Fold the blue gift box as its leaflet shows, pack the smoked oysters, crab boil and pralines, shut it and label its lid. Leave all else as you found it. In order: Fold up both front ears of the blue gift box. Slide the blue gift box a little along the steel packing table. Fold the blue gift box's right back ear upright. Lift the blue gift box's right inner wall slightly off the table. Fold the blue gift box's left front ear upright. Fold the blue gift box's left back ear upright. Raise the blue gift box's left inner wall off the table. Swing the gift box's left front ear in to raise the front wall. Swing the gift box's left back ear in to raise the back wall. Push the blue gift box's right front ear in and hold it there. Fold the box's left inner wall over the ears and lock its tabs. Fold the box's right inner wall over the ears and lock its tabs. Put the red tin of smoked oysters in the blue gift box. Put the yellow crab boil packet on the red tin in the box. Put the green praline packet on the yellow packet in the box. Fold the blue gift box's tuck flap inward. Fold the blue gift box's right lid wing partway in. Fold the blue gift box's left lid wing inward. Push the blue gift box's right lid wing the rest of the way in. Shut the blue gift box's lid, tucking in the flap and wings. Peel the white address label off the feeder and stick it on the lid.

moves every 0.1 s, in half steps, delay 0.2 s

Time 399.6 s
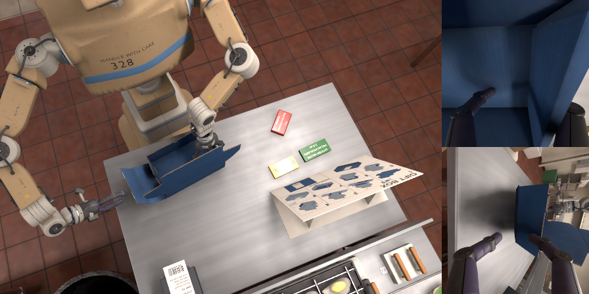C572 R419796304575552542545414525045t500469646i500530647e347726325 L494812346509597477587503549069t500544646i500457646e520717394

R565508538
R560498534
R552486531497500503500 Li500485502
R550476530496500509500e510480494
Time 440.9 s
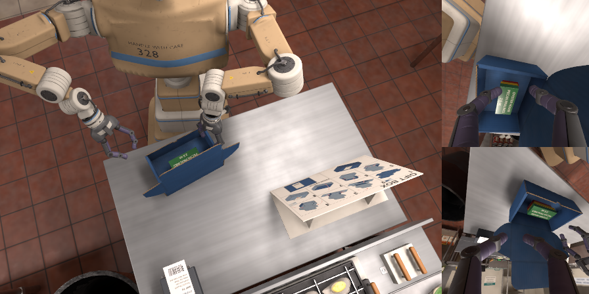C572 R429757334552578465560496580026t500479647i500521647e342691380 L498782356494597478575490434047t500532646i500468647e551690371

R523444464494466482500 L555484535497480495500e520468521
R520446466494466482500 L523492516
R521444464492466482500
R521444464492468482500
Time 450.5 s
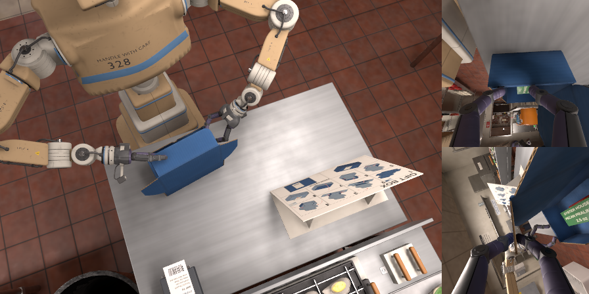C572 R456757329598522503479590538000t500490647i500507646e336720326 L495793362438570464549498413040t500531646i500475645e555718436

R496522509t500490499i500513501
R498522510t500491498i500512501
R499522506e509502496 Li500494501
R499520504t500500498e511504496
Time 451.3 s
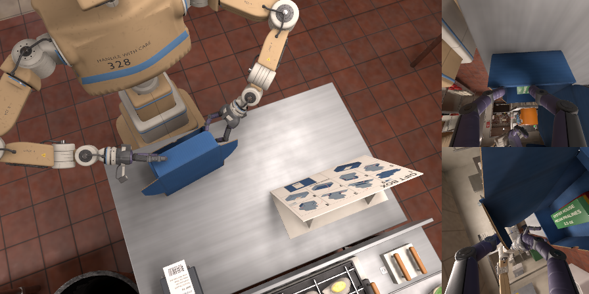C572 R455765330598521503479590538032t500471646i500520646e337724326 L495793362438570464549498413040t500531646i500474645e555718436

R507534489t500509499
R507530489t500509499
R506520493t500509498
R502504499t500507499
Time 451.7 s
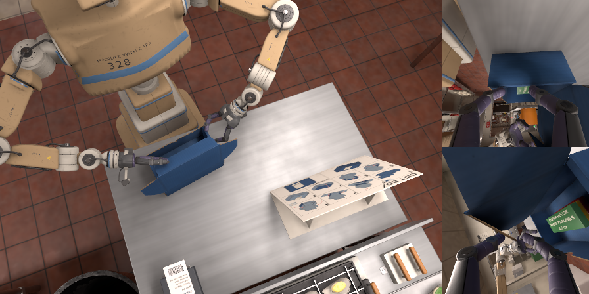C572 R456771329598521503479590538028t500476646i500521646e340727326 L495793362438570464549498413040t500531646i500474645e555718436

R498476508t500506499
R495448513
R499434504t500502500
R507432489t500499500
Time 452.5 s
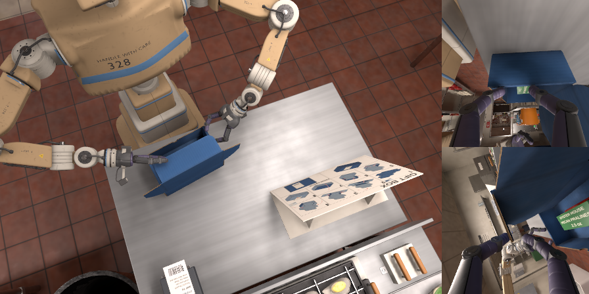C572 R457757325598522503479590538022t500482645i500521646e337719325 L495793362438570464549498413040t500531646i500474645e555718436

R430494455505500505500t500498500
R437502461510500509500
R458508468519502517500
R475512474524504522500
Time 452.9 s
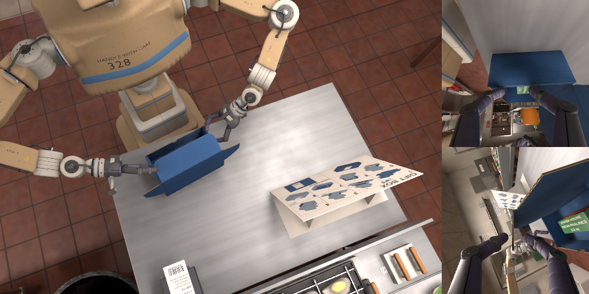C572 R446754315597525503476588541025t500479646i500521646e328715330 L495793362438570464549498413040t500531646i500475645e555718436

R489514479527506525500
R490514479527504525500
R490514479529504525500
R490514479527504525500
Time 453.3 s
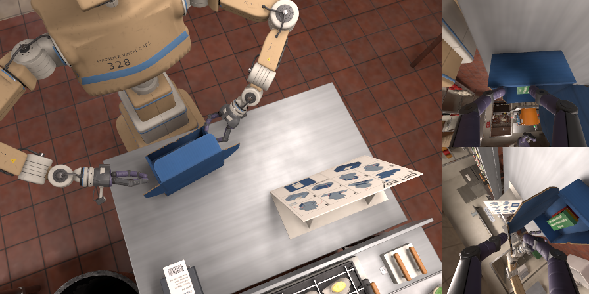C572 R442757310593537506466576556025t500479646i500521646e328711329 L495793362438570464549498413040t500531646i500475645e555718436

R490516481527506527500
R490514479527506527500
R490514479529504525500e543474483
R490514479529504525500e545474484
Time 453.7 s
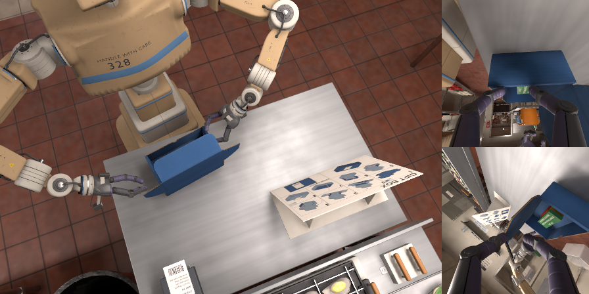C572 R439761305585551511457556570025t500479646i500521646e333708327 L495793362438570464549498413040t500531646i500475645e555718436

R490514479527504527500e551482483
R490516479527506527500e553488484
R490516479527504525500
R489518479527504525500
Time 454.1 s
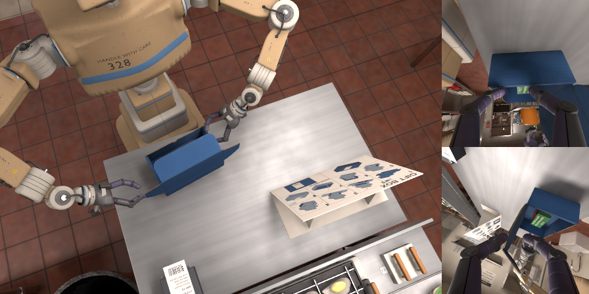C572 R437765301575562521451533581025t500479646i500521646e342704324 L495793362438570464549498413040t500531646i500475645e555718436

R490516479527504525500
R492514482525506524500
R494506488517504516500
hold
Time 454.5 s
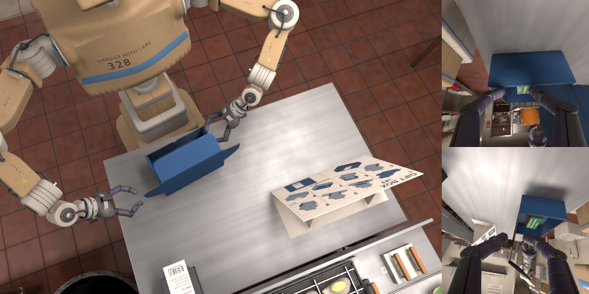C572 R434769296565569532450507586025t500479646i500521646e356702321 L495793362438570464549498413040t500531646i500474645e555718436

hold
hold
hold
hold
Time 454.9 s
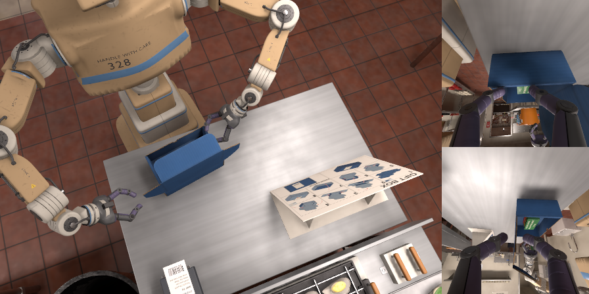C572 R434770295562571534451500587025t500479646i500521646e358702321 L495793362438570464549498413040t500531646i500474645e555718436

R501498502
R503498503
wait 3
R510498511t500504500i500496500
R523498518
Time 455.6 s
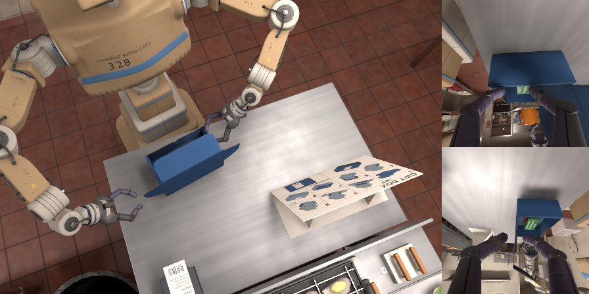C572 R434770295562571534451500587025t500479646i500521646e358702321 L495793362438570464549498413040t500531646i500474645e555718436

R528496521t500504500i500496500
R528496521t500504500i500496500
R528498519t500504500i500496500
R526498518t500504500i500496500
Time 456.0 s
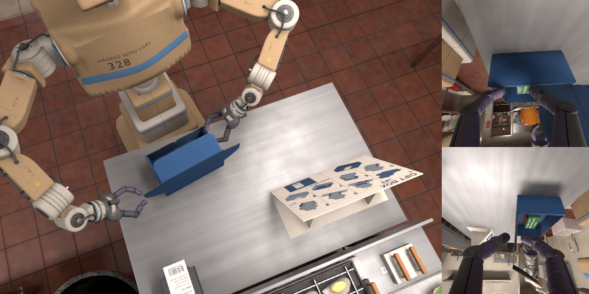C572 R439770298562571534451500587016t500484646i500516646e360703321 L495793362438570464549498413040t500531646i500474645e555718436

R516498512t500504500i500496500
Rt500504500i500496500
R501496502t500504500i500496500
Rt500504500i500496500
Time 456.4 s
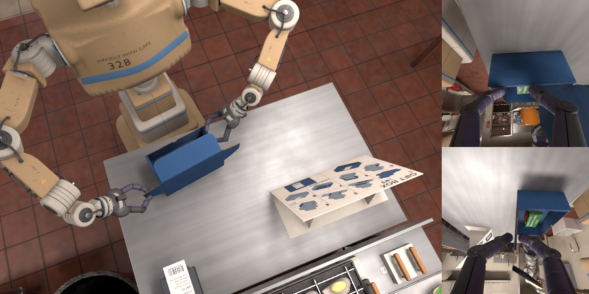C572 R443770300562571534451500587006t500489646i500512646e361703321 L495793362438570464549498413040t500531646i500474645e555718436

Rt500504500i500496500
R499498506500502500500i500499500
R495498513500514500500t500505497i500491496
R491498522500528500500t500511494i500482490
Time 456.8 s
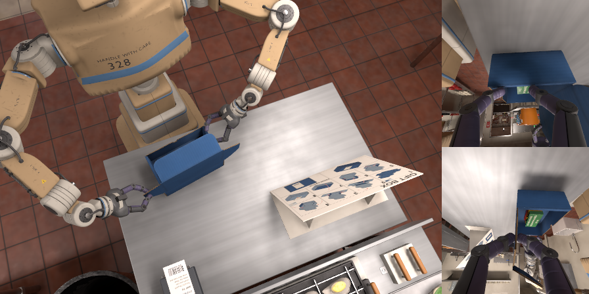C572 R443770301562571534451500587000t500492646i500509647e361703321 L495793362438570464549498413040t500531646i500474645e555718436

R487498528500538500500t500515491i500475486
R489496530500538500500i500477487
R492496533500530500500t500515492
R495496538500520500500i500478488
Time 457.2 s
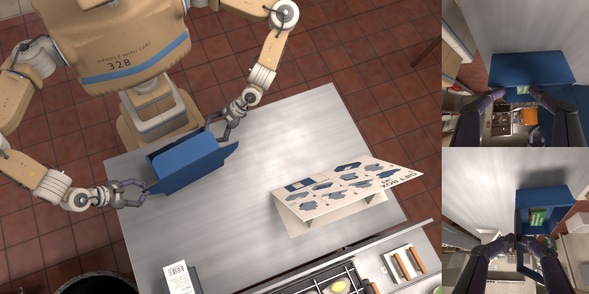C572 R441770305568571519473500596000t500493645i500507645e347705322 L495793362438570464549498413040t500531646i500474645e555718436

R501498541500506500500
R507498541500494500500t500512495i500483492
R510500537502486500500t500504499i500494498
R509500533502482499500t500498500i500501500
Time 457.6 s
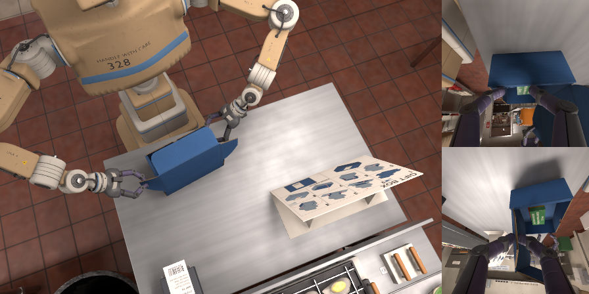C572 R440770311569571513480501598000t500494645i500507646e341706324 L495793362439570464549498413040t500531646i500474645e555718436

R506500526500484498500t500496500i500502499
R503500523500484500500t500495500i500503499
R503498521500484500500t500484500i500514499
R506498520500484500500t500483501i500517500
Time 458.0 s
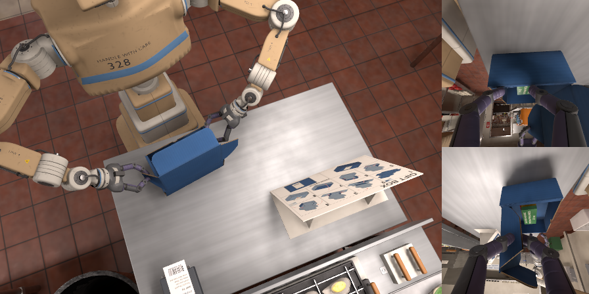C572 R441770317568571521471500596005t500489645i500511646e343706324 L495793362438570464549498413040t500531646i500474645e555718436

R508498520500484500500t500484500i500512500
R510498521500484500500t500490500i500504501
R514496520500484500500t500495500e526490494
R518496521500484500500t500499500
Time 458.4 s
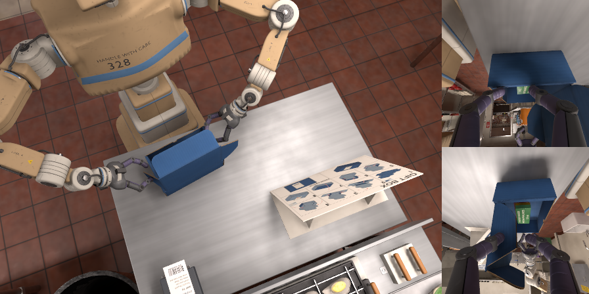C572 R442770320565571527461500592039t500470645i500525646e345706323 L495793362438570464549498413040t500531646i500474645e555718436

R520496521500484500500t500502501i500499500
R517498516500486500500t500503501
R490502491502486499500t500505501
R461506464505486495500t500505500
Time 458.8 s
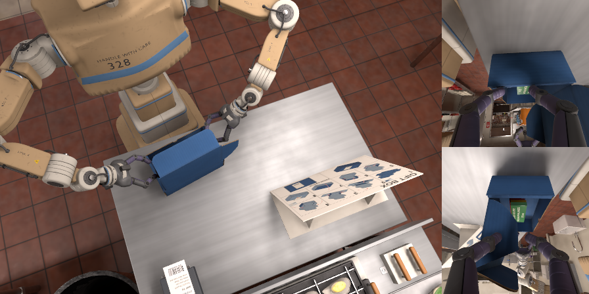C572 R445770323562571533453500588039t500469646i500525647e350704322 L495793362438570464549498413040t500531646i500474645e555718436

R452514442511482490500t500505500
R461518431515480487500
R491514424512484491500
R522508433505494495500
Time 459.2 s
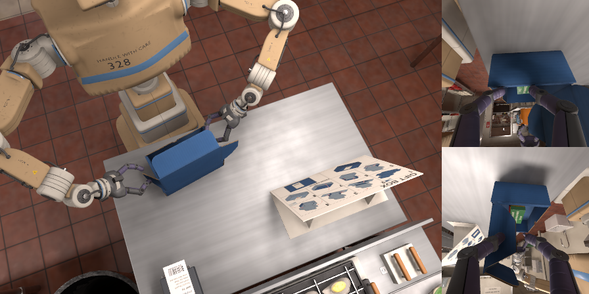C572 R437772313562564546442497582033t500475646i500524647e353707321 L495793362438570464549498413040t500531646i500475645e555718436

R547502468500506498500
R558500505498516500500t500506500i500495500
R559496528498520500500
R552496531500518500500t500506500i500495500
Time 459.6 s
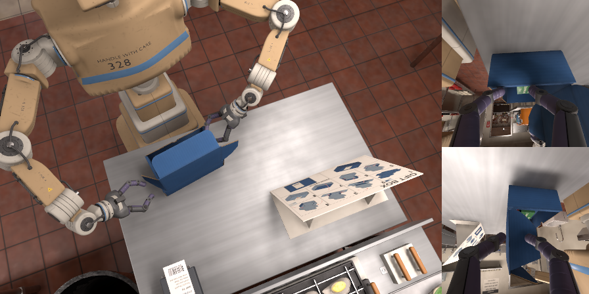C572 R445774305564561546444496583030t500477646i500523647e364710320 L495793362438570464549498413040t500531646i500474645e555718436

R534496522500510500500t500506500i500495500
Rt500506500i500496500
Rt500506500i500496501
Rt500506500i500496501
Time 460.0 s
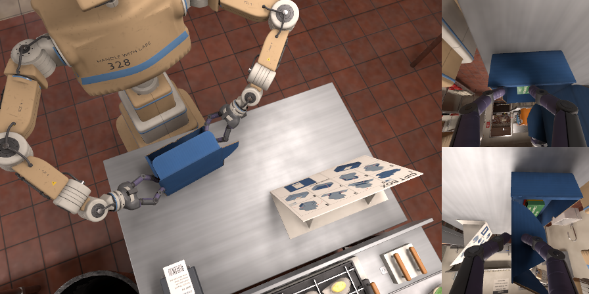C572 R452773309567562541450496587014t500485646i500516646e363712320 L495793362438570464549498413040t500531646i500474645e555718436

R503498505t500506500i500496501
R514498509t500501500i500495500
R525498514t500500499i500493499
R531498517i500493499
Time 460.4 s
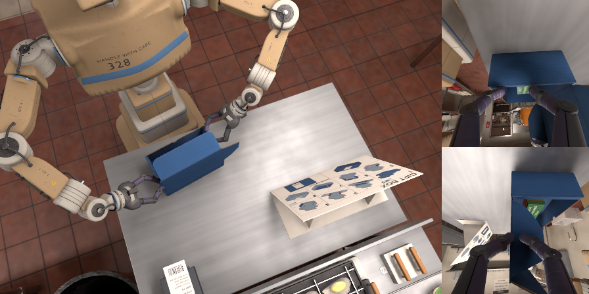C572 R453773309567562541451497587008t500489647i500513647e363712320 L495793362439570464549498413040t500531646i500474645e555718436

R529498517i500494499 L496514507504500501500
R525500516i500495500 Lt500502500i500492503
R521500517i500499500 Li500490504
R519500517t500511496i500491496 Li500489504
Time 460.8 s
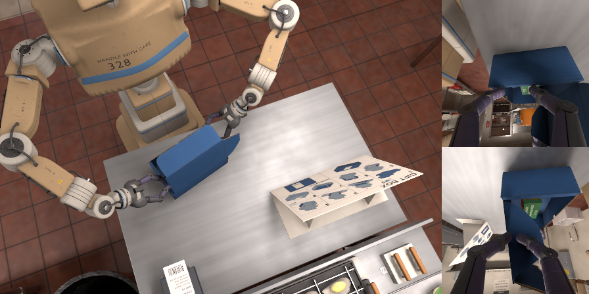C572 R458773310568562540451497587006t500485647i500508647e366712320 L495793363438570465549500413042t500533646i500474644e555718436

R519498517t500517493i500484491 Li500488504
R519500517t500512495i500491495 Li500487504
R517500516t500507498i500499500
R508498508t500506498i500499500 Li500499500
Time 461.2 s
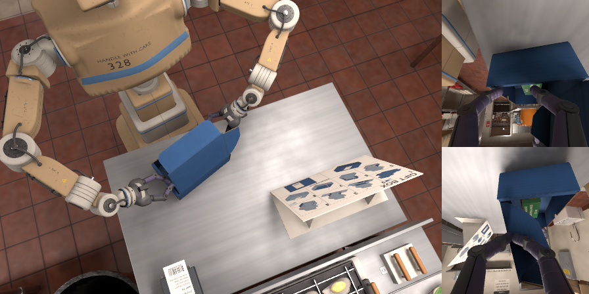C572 R461774312568562540451497587000t500489646i500501643e368713320 L495794363438571466549501413053t500534646i500464647e554719436

Rt500503500i500502503 Li500505499
Rt500505500i500502503
Li500504499
Rt500505498i500498499
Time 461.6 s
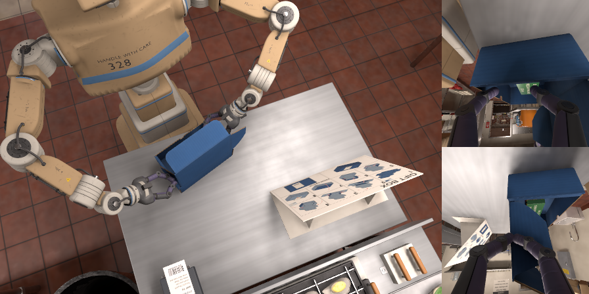C572 R462774313567562541451497587000t500490647i500503645e369713320 L495795363438571465549500413052t500534646i500465647e554719436

Rt500512494i500487494
Rt500506497i500494498
Rt500504498i500497499
R496498501t500493500i500509502
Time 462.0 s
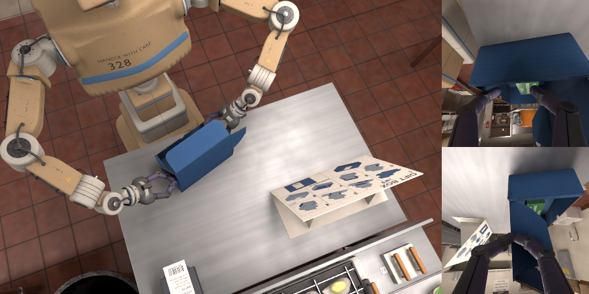C572 R462774313567562541451497587000t500491647i500503645e369713320 L495795363438571465549500413050t500534646i500467646e554719436

R494498499t500474501i500530503
R490498498t500468501i500543502
R488496497t500469499i500541500
R484496498i500533496
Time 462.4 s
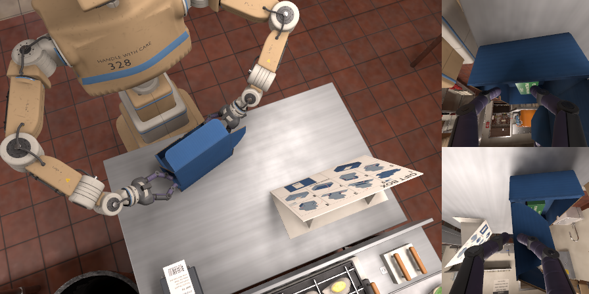C572 R461774312567562541451497587039t500469648i500524648e369713320 L495795363438571465549500413050t500534646i500467646e554719436

R478498497t500492498i500523495
R472498496i500515496
R465498492 L500494502t500494500i500506500
R449498482i500496501 L510474509t500488500i500512500
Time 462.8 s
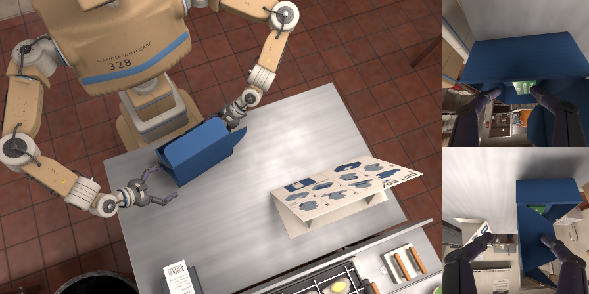C572 R457774311567562541451497587089t500451646i500557644e366712320 L495795363438571465549500413050t500534646i500467646e554719436

R437500479i500490503 L525448518t500497500i500502500
R435506497497500503500i500489503 L545434527t500495499i500509498
R439518525495500505500 L561432529t500496500i500505500
R445530553492500508500e440494509 L570438510t500493498i500509498
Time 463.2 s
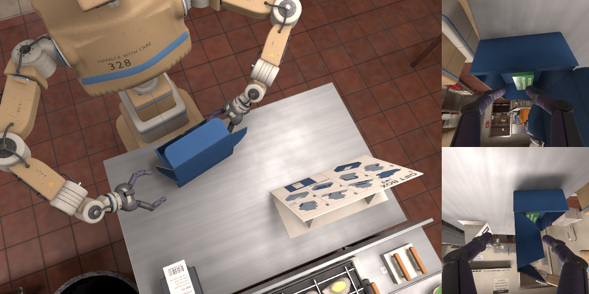C572 R446774308567562540451497587083t500451646i500552646e358712320 L500786366439571465550500413036t500527646i500474646e557714442

R450538573489500510500e440496511 L570444483t500488496i500516495
R465538572491500510500e458506511 L567456450t500498500i500503500
R477538562494500509500e476512507 L567464425t500494499i500508498e476472427
R498536543 L565468415t500507503i500492503
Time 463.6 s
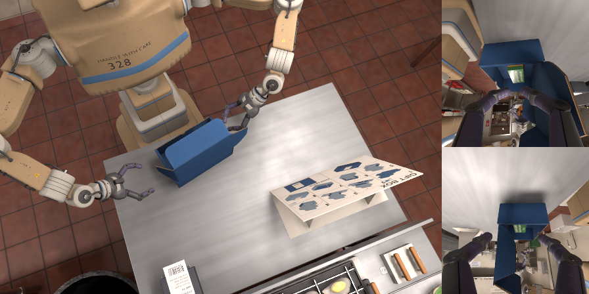C572 R436782320563569536451500587080t500451646i500548646e345712323 L515775363438570465549500413012t500516643i500487643e557708443

R516536530498498501500 L560470419t500507503
R522534521 L536480451t500509503
R519528515 L514490483
R510524511 Lt500503501
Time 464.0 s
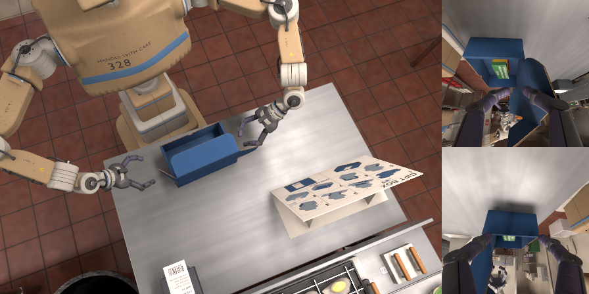C572 R438790326561571535451500587080t500451646i500548647e347715322 L526770348438570466549501413025t500522647i500481646e550704428

R503522507
R500514502 Lt500501500
Lt500499499
hold
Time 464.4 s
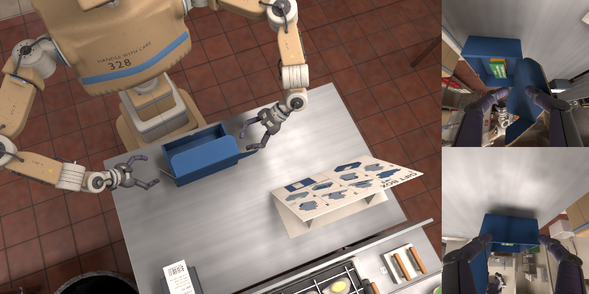C572 R439795328561571535451500587080t500451646i500548647e349718322 L527770348438571465549500413028t500525647i500480646e550704428

Lt500499499
R501496502500502500500t500503500i500495500 L501498504t500499499
R508494502504508501500t500508500 L510498517t500499499
R514492503507514504500i500495500 L524498528t500499500
R519492505507516504500t500501500i500495500 L539498528t500499500
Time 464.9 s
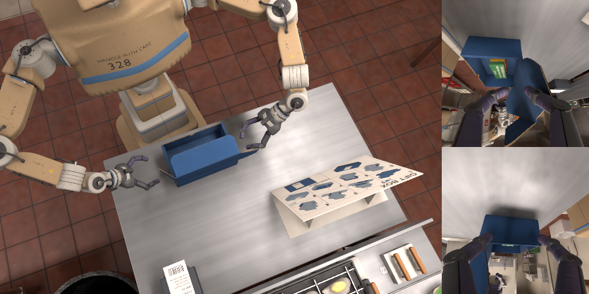C572 R440795327562571534453499588074t500455646i500545646e349718322 L528770348438571465549500413026t500522646i500480646e551704429

R521492505507518504500t500500501i500498500 L551498518
R520492503509518504500t500506500i500491500 L553498502500502500500
R518492502509518504500t500503500i500498500 L548498489500506500500
R518492500509518504500t500507499i500489499 L531498472500514500500
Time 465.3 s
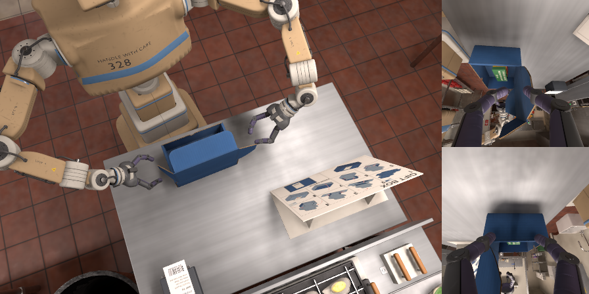C572 R445794328564571531464492593065t500459646i500540647e350719322 L537770352438570465549500413025t500522646i500480646e551704428

R520492503507518504500t500498500i500502500 L511496463500522500500
R521494505507514504500 L496496474500520498500
R525496508506510501500
R530500513502506500500
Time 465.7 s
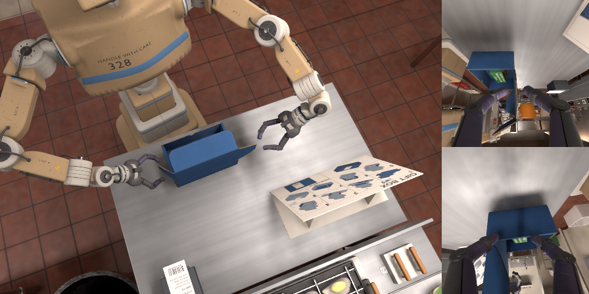C572 R450793328565571527476485596061t500460646i500538647e353720321 L542770345434571474537501407025t500522646i500480646e540710412

R527506515
R518512510
R505518505
R498514501
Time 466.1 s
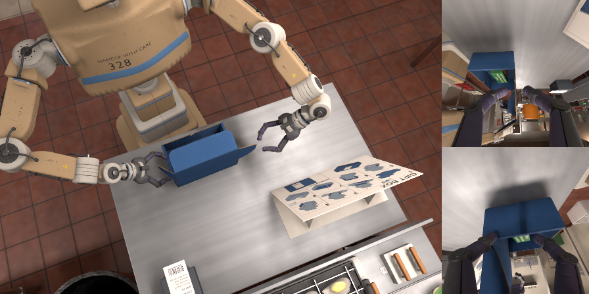C572 R455794330566571526478485596063t500459646i500540646e357722321 L542770346434571474537500407025t500522646i500480646e539711411

hold
hold
hold
hold
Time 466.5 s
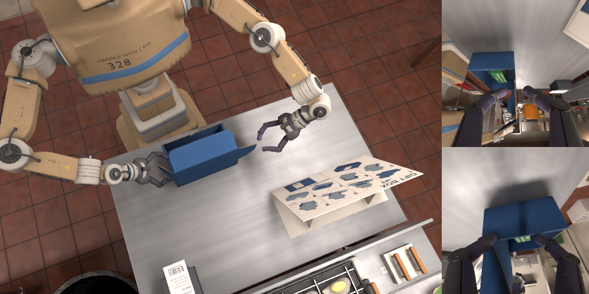C572 R455794329566570527478483596065t500459646i500541646e357722321 L542770346434571474537500407025t500522646i500480646e539711411

Ri500498502
L494494507
Ri500497502
hold
R497512505
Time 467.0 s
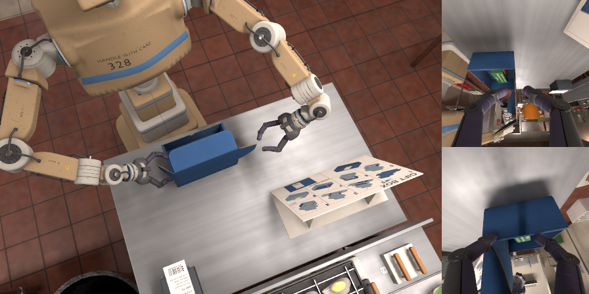C572 R455794329566570527478483596065t500459646i500541646e357722321 L541770346434571474537500407025t500522646i500480646e540710412

hold
Ri500497502 L493498503t500496500i500504500
R497514505 L480498497
R499516506 L463496493t500496500i500504500
R499518506i500497501 L453496489t500496500i500504500
R499520506i500496501 L455496490t500496500i500504500
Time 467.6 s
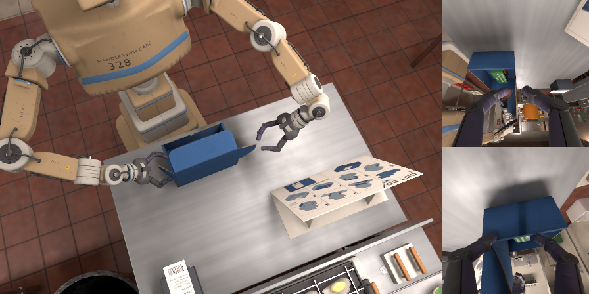C572 R455794329566570528478483596065t500459646i500541647e357722321 L539770345434571474537500407019t500518646i500483646e540708412

L472498496t500496500i500504500
Lt500496500i500504500
Ri500496502 Lt500496500i500504500
Lt500496500i500504500
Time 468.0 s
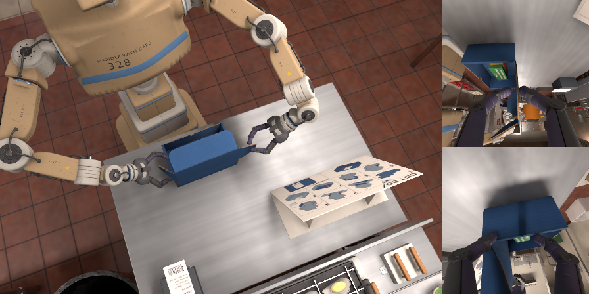C572 R455795330566569528477482596065t500459646i500541646e358723321 L532770343434571474537500407010t500513646i500487646e540706413

Lt500496500i500504500
L499498504500496500500t500496500i500504500
L493500513500482500500t500500501i500504500
Ri500495502 L487500522500470500500t500497499i500504498
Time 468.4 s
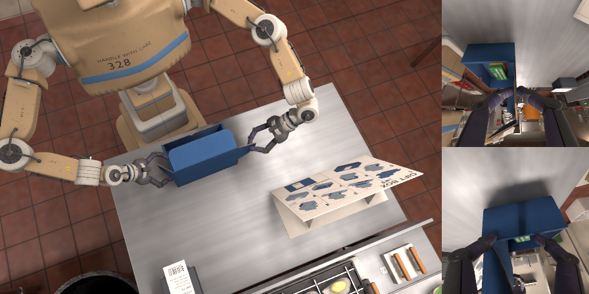C572 R455795329566569529477482596065t500459646i500541646e358723321 L532770343434571474537500407001t500509646i500491646e541706413

L485498529500464500500t500490495i500513493
L485496529500464500500t500484491i500521488
Ri500495502 L481494528498472500500t500483491i500522488
L473494527498480500500t500483491
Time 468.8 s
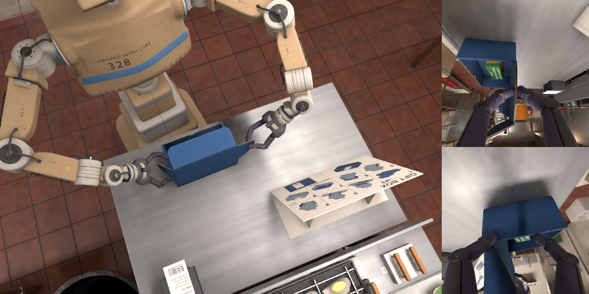C572 R455795330566569529477482596064t500459646i500541646e358723321 L530770347441571461556501417000t500508646i500494646e552707431

L465496525500494500500
L460498522500506502500t500487494i500517492
Ri500495502 L463500516500514502500t500496498i500506497
L468500513500518500500t500502500i500500499
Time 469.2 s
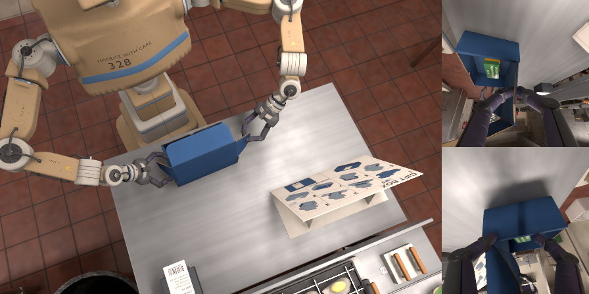C572 R455794330566570529477482596064t500459646i500540646e358723321 L525770352446571454565499424000t500507645i500493646e556709441

L476500513502518500500t500504500i500498499
L479500511502518500500t500505500i500497499
R499520506 L481498510500516500500t500515500i500485500
Ri500494502 L480496508500516500500t500515500i500483500
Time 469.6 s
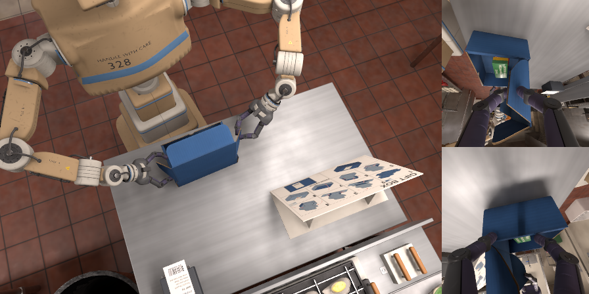C572 R455795329566569529477482596065t500459646i500541646e358723321 L521770355442571459558500418005t500512646i500490646e556708439

L478498507500516502500t500513499i500487500
L476498505500518502500t500508499i500496500
L475498502500516500500t500504500
L473498500500516500500t500501501
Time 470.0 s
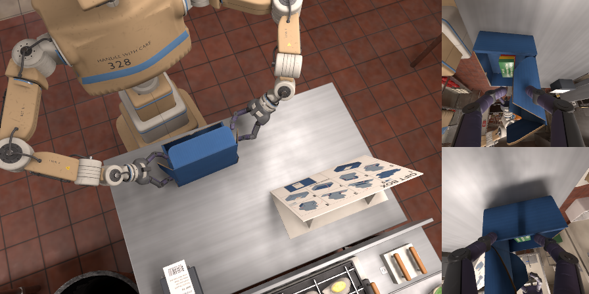C572 R455794330566569529477482596064t500459646i500540647e358723321 L518770356438571465549500413037t500528645i500475646e555707437

Ri500494502 L470498497500516500500t500498501
L476498497500514500500t500496501
L510500502499510504500t500495500
L549506509498506508500t500496500
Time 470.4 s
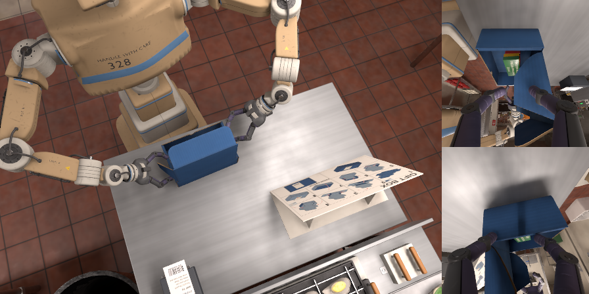C572 R455794330566569529477482596064t500459646i500541647e358723321 L513770356435571471541500409038t500530646i500475646e553706433

L574514501499502514500t500497500
Ri500493501 L577520485498500518500
L569516459498500516500
L550508442498500508500
